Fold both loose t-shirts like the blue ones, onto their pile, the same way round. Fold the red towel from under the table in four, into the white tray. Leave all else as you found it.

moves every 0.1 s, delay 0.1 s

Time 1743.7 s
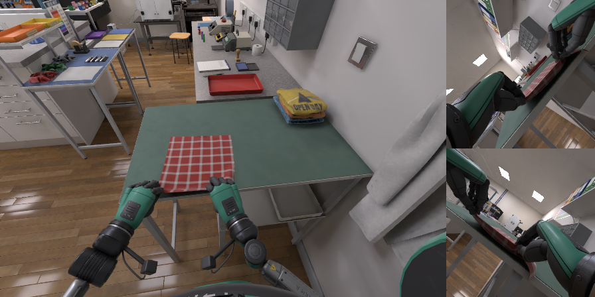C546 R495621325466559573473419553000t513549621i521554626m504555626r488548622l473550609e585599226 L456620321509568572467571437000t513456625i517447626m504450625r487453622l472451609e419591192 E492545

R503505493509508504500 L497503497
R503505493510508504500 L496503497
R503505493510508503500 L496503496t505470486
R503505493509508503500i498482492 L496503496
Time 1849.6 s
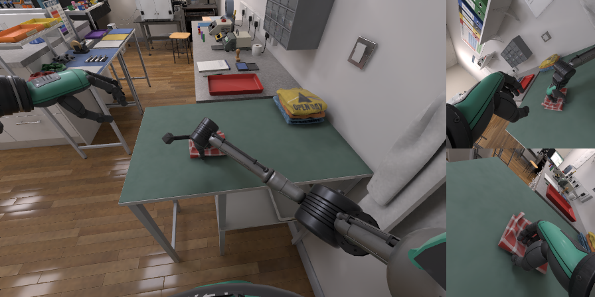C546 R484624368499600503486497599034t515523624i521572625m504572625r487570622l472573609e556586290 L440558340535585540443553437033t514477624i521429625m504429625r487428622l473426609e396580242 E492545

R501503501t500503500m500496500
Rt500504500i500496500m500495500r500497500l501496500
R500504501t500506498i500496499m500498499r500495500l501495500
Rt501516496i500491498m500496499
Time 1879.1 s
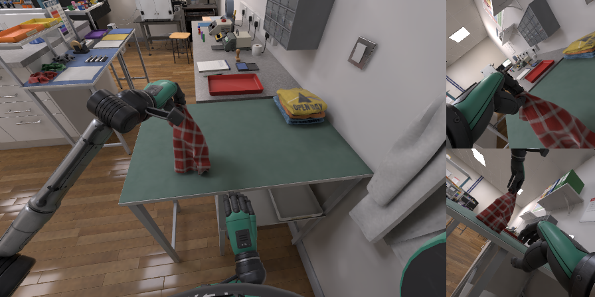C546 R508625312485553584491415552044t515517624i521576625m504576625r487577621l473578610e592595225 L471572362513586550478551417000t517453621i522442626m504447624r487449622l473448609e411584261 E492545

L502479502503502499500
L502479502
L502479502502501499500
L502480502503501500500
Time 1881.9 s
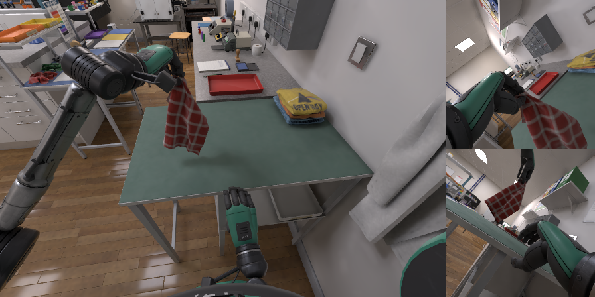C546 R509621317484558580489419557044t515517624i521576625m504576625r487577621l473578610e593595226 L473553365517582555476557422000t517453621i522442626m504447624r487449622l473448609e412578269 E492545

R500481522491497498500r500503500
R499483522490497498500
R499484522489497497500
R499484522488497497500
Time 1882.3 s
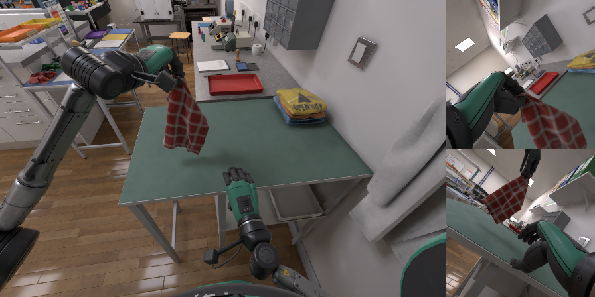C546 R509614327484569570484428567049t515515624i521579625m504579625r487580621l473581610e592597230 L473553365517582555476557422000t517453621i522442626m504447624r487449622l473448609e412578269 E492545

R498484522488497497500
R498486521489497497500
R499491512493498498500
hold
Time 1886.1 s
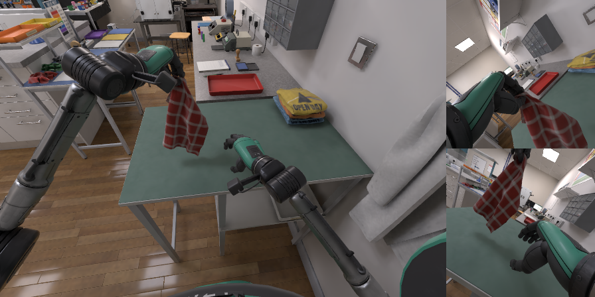C546 R510603344463583541478449583055t515512624i521582625m504582625r487583621l472585610e583601238 L473554365517582555476557422000t517453621i522442626m504447624r487449622l473448609e412578269 E492545

R507490519490492512500
R508490519490492512500
R508490520490493512500
R508490520490494513500t500498500i500502500m500502500r500502500l500502500
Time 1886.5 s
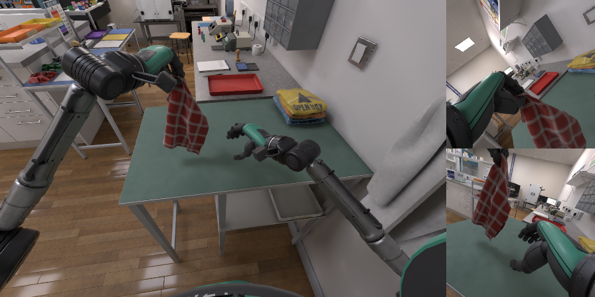C546 R513599352444580523475458587055t515512624i521582625m504582625r487583621l472585610e594595253 L473554365517582555476557422000t517453621i522442626m504447624r487449622l473448609e412578269 E492545

R506490517490496513500
R505490515491500513500t500498500i500502500
R504491513491502514500
R504491513491502514500
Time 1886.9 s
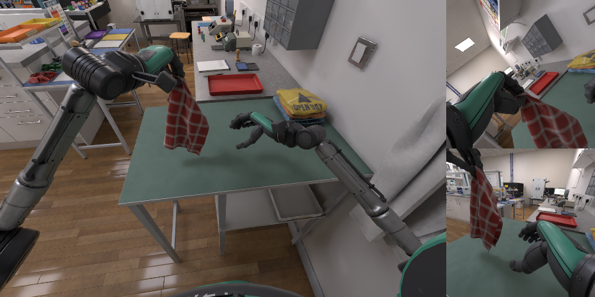C546 R515594359429570509479467592059t515510624i521584625m504584625r487584621l472587610e597591261 L473554365517582555476557422000t517453621i522442626m504447624r487449622l473448609e412578269 E492545

R504491514491501513500l500500499
R504492514491501513500
R504492514491502514500
R504492514491502513500
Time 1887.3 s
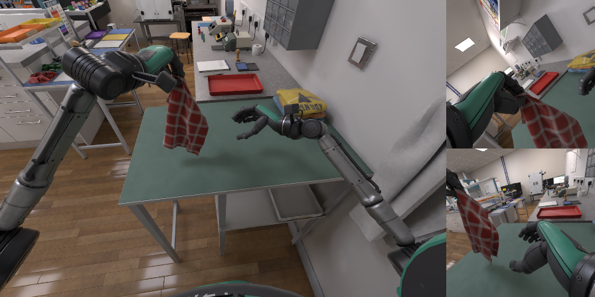C546 R516589365415552501488478597059t515510624i521584625m504584625r487584621l472587609e594591266 L473554365517582555476557422000t517453621i522442626m504447624r487449622l473448609e412578269 E492545

R504492514491502513500
R504493513491502513500
R504492513491502513500
R503492514491502513500
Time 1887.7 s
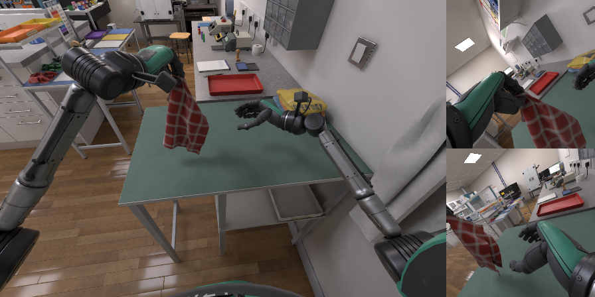C546 R518586371407537498493488599059t515510624i521584625m504584625r487584621l472587609e591592269 L473554365517582555476557422000t517453621i522442626m504447624r487449622l473448609e412578269 E492545

R503492514492502513500
R503493512492501512500
R502495507495501508500
R501498502
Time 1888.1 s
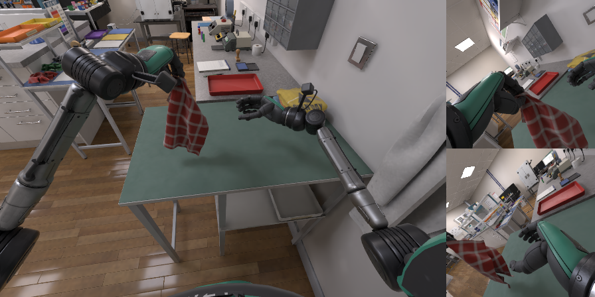C546 R519582376402518496496499600059t515510624i521584625m504584625r487584621l472587609e586592272 L473554365517582555476557422000t517453621i522442626m504447624r487449622l473448609e412578269 E492545

hold
hold
hold
hold
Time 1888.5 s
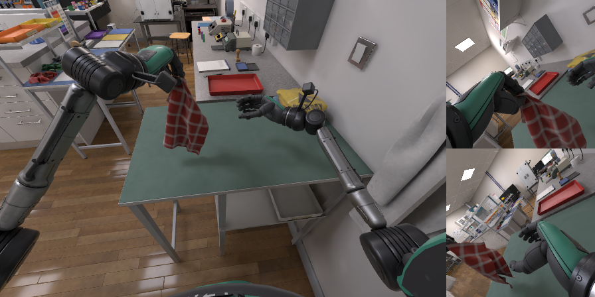C546 R519582376402517497497500600059t515510624i521584625m504584625r487584621l472587609e586592273 L473554365517582555476557422000t517453621i522442626m504447624r487449622l473448609e412578269 E492545

hold
hold
hold
hold
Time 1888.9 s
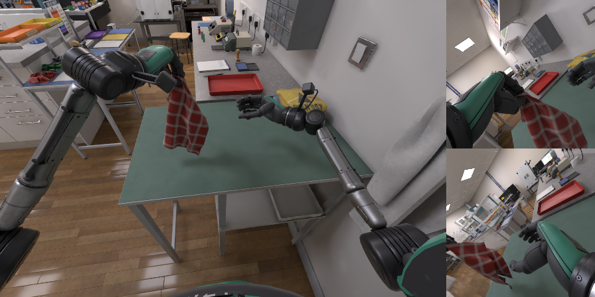C546 R519582376402517497497500600059t515510624i521584625m504584625r487584621l472587609e586592272 L473554365517582555476557422000t517453621i522442626m504447624r487449622l473448609e412578269 E492545

hold
hold
hold
hold
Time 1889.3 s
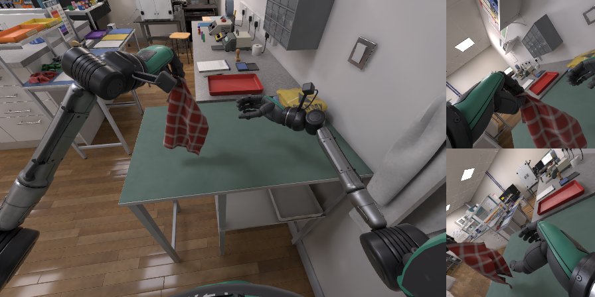C546 R519582376402517497497500600059t515510624i521584625m504584625r487584621l472587609e586592272 L473554365517582555476557422000t517453621i522442626m504447624r487449622l473448609e412578269 E492545

R505502504501500494500 L505500499500505500500
R510504507503500487500 L511500498500510500500
R512503508504499485500 L513499498500511500500
R512503508503499485500 L513500499500511500500
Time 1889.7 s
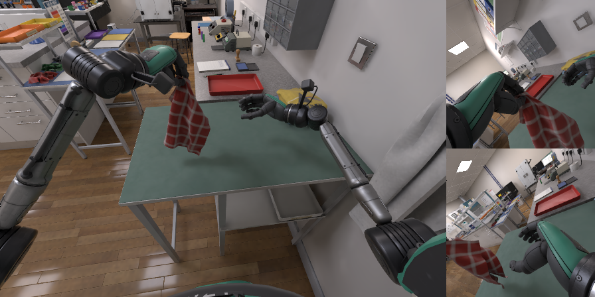C546 R522583378404529497496497600059t515510624i521584625m504584625r487584621l472587609e588590274 L476554364522582553468557424000t517453621i522443626m504447624r487449622l473448609e412577269 E492545

R512504508503500485500 L513500499500512500500
R512504508504500485500 L512499498500512500500
R511504508504499485500 L512499498500511500500
R511504508503499485500 L512500498500511500500
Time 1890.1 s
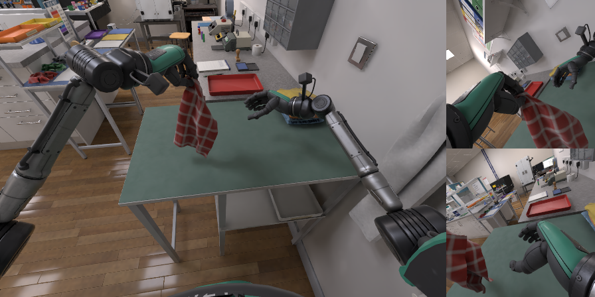C546 R528586382415553499494492600059t515510624i521584625m504584625r487584621l472587609e593584279 L483554363531582548454557432000t516453621i522443626m504447624r487449622l473448609e411575271 E492545

R511504508503500485500 L513499498500512499500
R511504508504500485500 L513500499500512499500
R510504508504500485500 L513500499500511500500
R510504508504500485500 L513500498500511500500
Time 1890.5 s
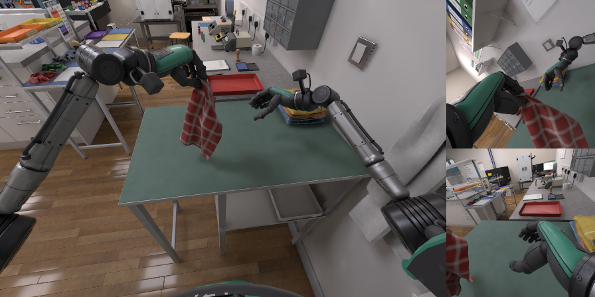C546 R533589386427568501492489599059t515510624i521584625m504584625r487584621l472587609e595580282 L488554363539582542445557440000t516453621i522443626m504447624r487449622l473448609e411573273 E492545

R510506508503499485500 L512501497500512500500
R508507507503499485500 L512503498500512500500
R507507507504500485500 L512504498500511500500
R507508507504500485500 L512505497500511499500
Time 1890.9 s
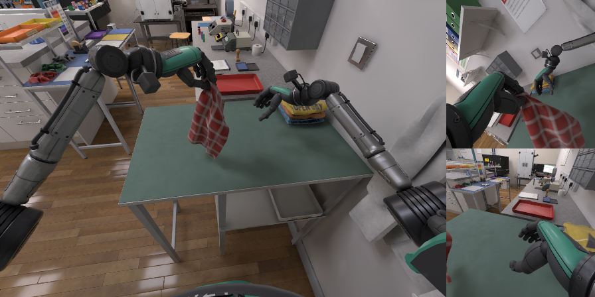C546 R538593390447584505488486598059t515510624i521584625m504584625r487584621l472587609e596576286 L495555362546582534434557451000t516453621i522443626m504446624r487449622l473448609e414572276 E492545

R508508507504499485500 L512504497500512499500
R508508507503499485500 L512504498500512500500
R507507508503500485500 L513504498500511500500
R507508507504500485500 L512505498500511500500
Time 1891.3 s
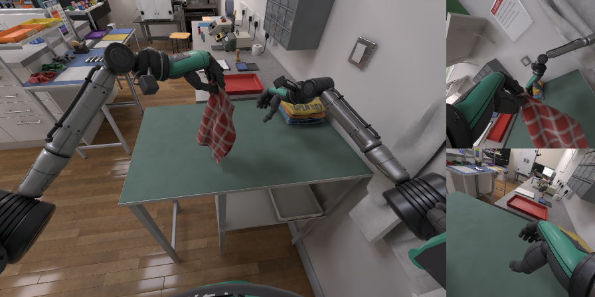C546 R541596393464593509484485597059t515510624i521584625m504584625r487584621l472587609e595574288 L500557360551582527427557462000t516453621i522443626m504446624r487449622l473448609e418572278 E492545

R507508507504499485500 L512505497500512500500
R507509507504499485500 L512504497500511500500
R507508507504500486500 L512504498500511500500
R506508506503500486500 L512504498500511500500
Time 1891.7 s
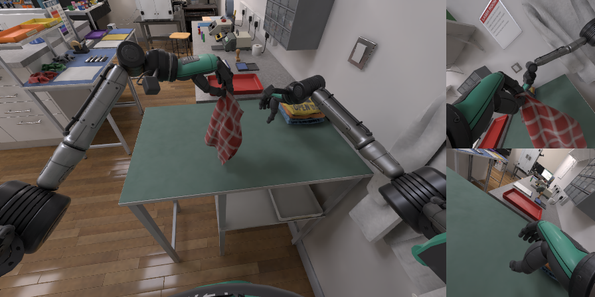C546 R545600396486598514480483596059t515510624i521584625m504584625r487584621l472587609e594572290 L505559359555582517422557475000t516453621i522443626m504446625r487449622l473448609e423571282 E492545

R503505504502500491500 L507502498
L502500499500502500500
hold
hold
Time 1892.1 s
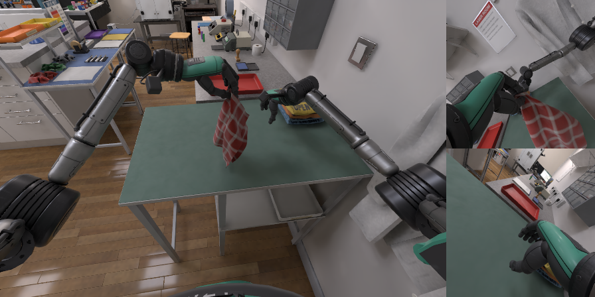C546 R547602398496598517478483596059t515510624i521584625m504584625r487584621l472587609e593572291 L508560358556582513420558482000t516453621i522443625m504446625r487449622l473448609e427570284 E492545

hold
hold
hold
hold
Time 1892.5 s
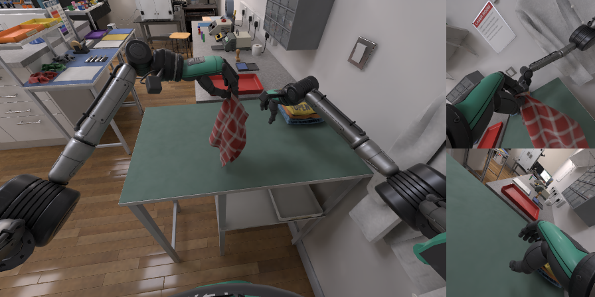C546 R547602398496598517478483596059t515510624i521584625m504584625r487584621l472587609e593572291 L508560358556582513420558482000t516453621i522443625m504446625r487449622l473448609e427570284 E492545

hold
hold
hold
hold
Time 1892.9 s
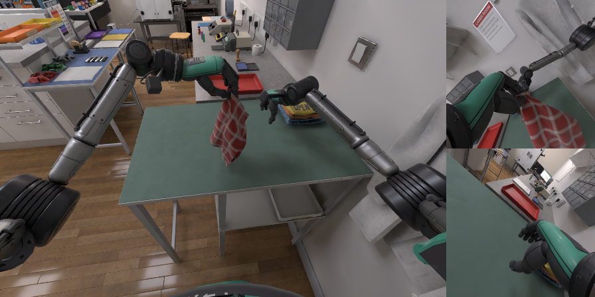C546 R547602398496598517478483596059t515510624i521584625m504584625r487584621l472587609e593572292 L508560358556582513420558482000t516453621i522443625m504446625r487449622l473448609e427570284 E492545

hold
hold
hold
hold
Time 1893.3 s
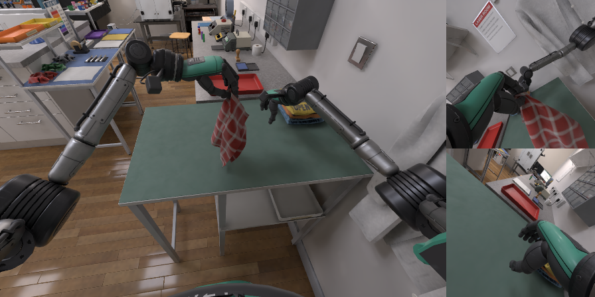C546 R547602398496598517478483596059t515510624i521584625m504584625r487584621l472587609e593572291 L508560358556582513420558482000t516453621i522443625m504446625r487449622l473448609e427570284 E492545

hold
hold
L494508500
L488517500
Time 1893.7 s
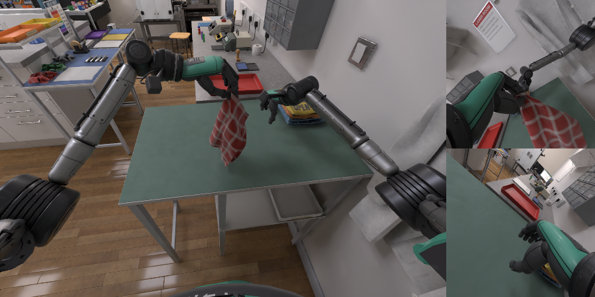C546 R547602398496598517478483596059t515510624i521584625m504584625r487584621l472587609e593572291 L508560358556582513420558482000t516453621i522443625m504446625r487449622l473448609e427570284 E492545

L485520500
L484520500
L484520500
L484519500501500499500
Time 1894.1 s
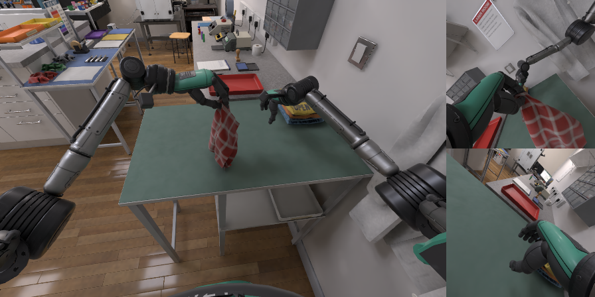C546 R547602398496598517478483596059t515510624i521584625m504584625r487584621l472587609e593572291 L501569359556582513420558482000t516453621i522443625m504446625r487449622l473448609e424573280 E492545

L483520501501500498500
L482520501
L482519501500500498500
L482520501e493505492
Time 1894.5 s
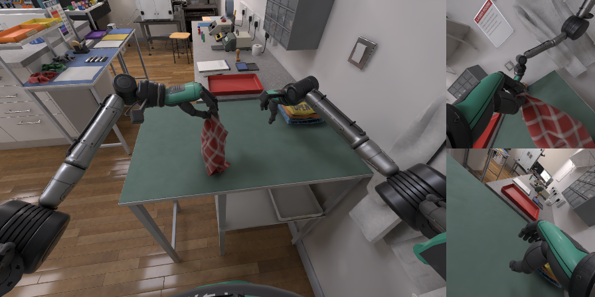C546 R547602398496598517478483596059t515510624i521584625m504584625r487584621l472587609e593572291 L494578359558580514422560482000t516453621i522443625m504446625r487449622l473448609e422577276 E492545

L483520501500500499500
L483520501500500498500
L480520501501500498500
L478521501501500498500
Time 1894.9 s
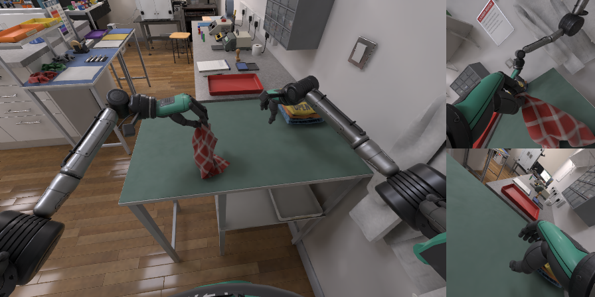C546 R547602398496598517478483596059t515510624i521584625m504584625r487584621l472587609e593572291 L486586359560579514423562483000t516453621i522443625m504446625r487449622l473448609e420580273 E492545

L477521501500500498500
L477521501500500498500
L477522501501500498500
L477521501501500498500
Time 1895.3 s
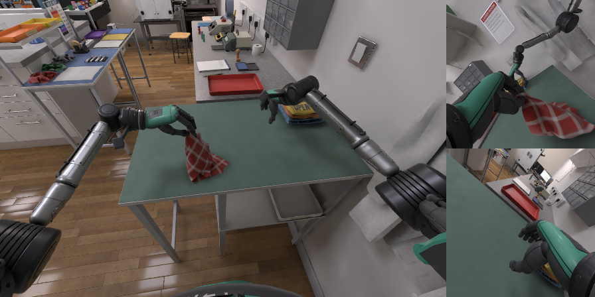C546 R547602398496598517478483596059t515510624i521584625m504584625r487584621l472587609e593572291 L476596360563576515425564483000t516453621i522443625m504446625r487449622l473448609e419581270 E492545

L477521501500500498500
L477520501500500498500
L477518500500500498500
L477514500
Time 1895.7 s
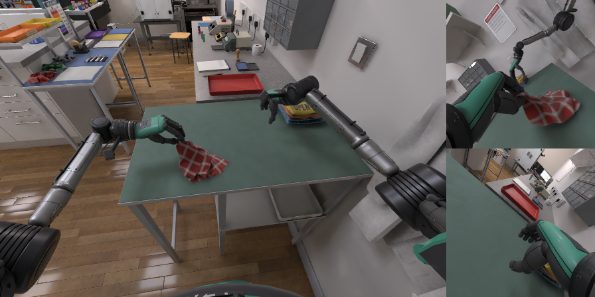C546 R547602398496598517478483596059t515510624i521584625m504584625r487584621l472587609e593572291 L465605360565574515428567483000t516453621i522443625m504446625r487449622l473448609e419582270 E492545

L477512500501500499500
L477512500501501499500
L477513500500501499500
L477513500500500498500
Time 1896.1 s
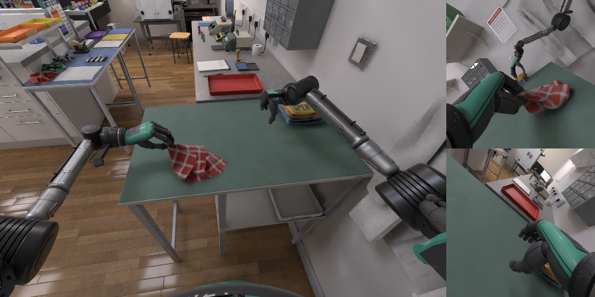C546 R547602398496598517478483596059t515510624i521584625m504584625r487584621l472587609e593572292 L455611360567572516429569484000t516453621i522443625m504446625r487449622l473448609e418580272 E492545

L477513500
L479511500500500499500
L488506500
L496502500
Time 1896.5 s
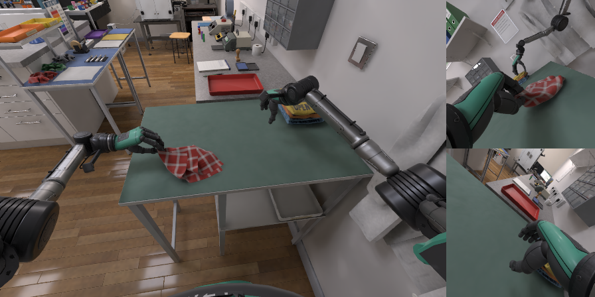C546 R547602398496598517478483596059t515510624i521584625m504584625r487584621l472587609e593572291 L446616360569570516431571484000t516453621i522443625m504446625r487449622l473448609e419574278 E492545

hold
L500500499
hold
L500500500
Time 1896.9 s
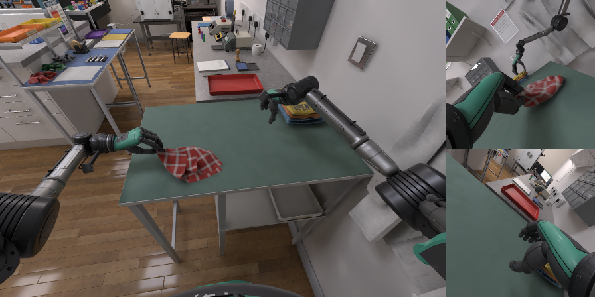C546 R547602398496598517478483596059t515510624i521584625m504584625r487584621l472587609e593572292 L446616360569571516431571484000t516453621i522443625m504446625r487449622l473448609e419572279 E492545

hold
hold
L508484502500500501500
L516467504500500502500
L519460504500501502500e490507488
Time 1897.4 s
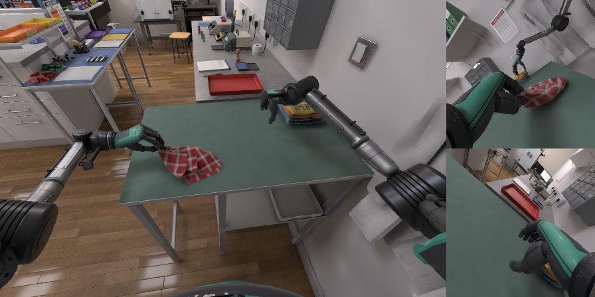C546 R547602398496598517478483596059t515510624i521584625m504584625r487584621l472587609e593572291 L448611361568572516430570484000t516453621i522443625m504446625r487449622l473448609e419574277 E492545

L518461504500501502500e492499495
L519461505500501502500e495497499
L519462506499501502500
L521466506499500502500
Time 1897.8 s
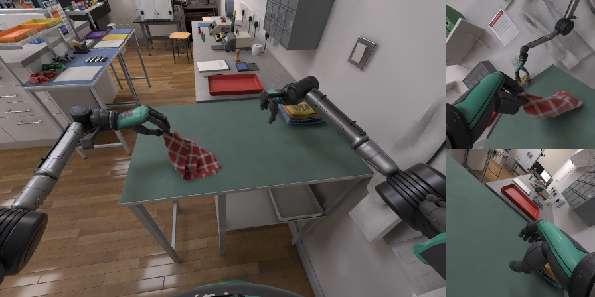C546 R547602398496598517478483596059t515510624i521584625m504584625r487584621l472587609e593572292 L456595363565574514427567485000t516453621i522443625m504446625r487449622l473448609e415575274 E492545

L524469507500500503500
L526471507500501504500
L526471507499501503500
L525470507499500503500
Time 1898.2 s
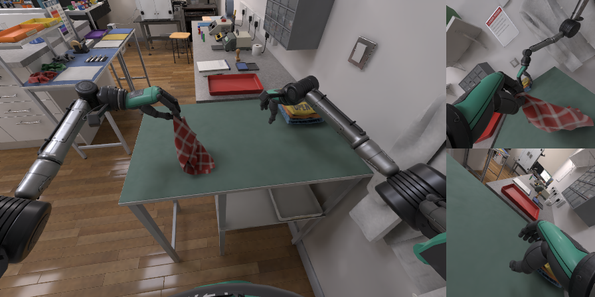C546 R547602398496598517478483596059t515510624i521584625m504584625r487584621l472587609e593572292 L467581366562578513424563485000t516453621i522443625m504446625r487449622l473448609e417572277 E492545

L525471508500500504500
L524471508500501504500
L526472507499501504500
L531475508499500505500
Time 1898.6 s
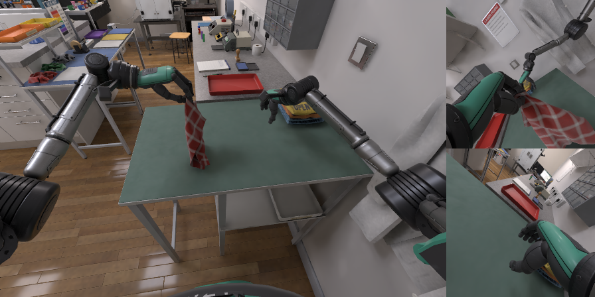C546 R547602398496598517478483596059t515510624i521584625m504584625r487584621l472587609e593572292 L477569369557581511420558485000t516453621i522443625m504446625r487449622l473448609e421566283 E492545

L537480510499501507500
L540482511499501508500e522472519
L537483510499501508500
L522489505
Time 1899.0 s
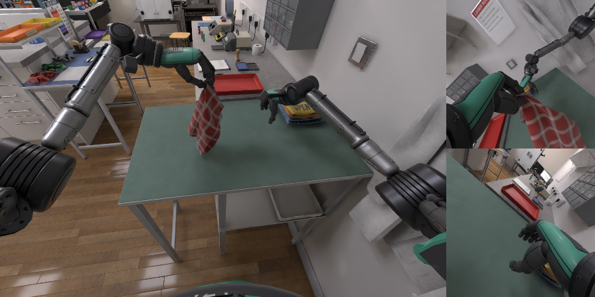C546 R547602398496598517478483596059t515510624i521584625m504584625r487584621l472587609e593572291 L495559374547588508413548485000t516452621i522443625m504446625r487449622l473448609e432553293 E492545

L507496501
L499499500
hold
hold
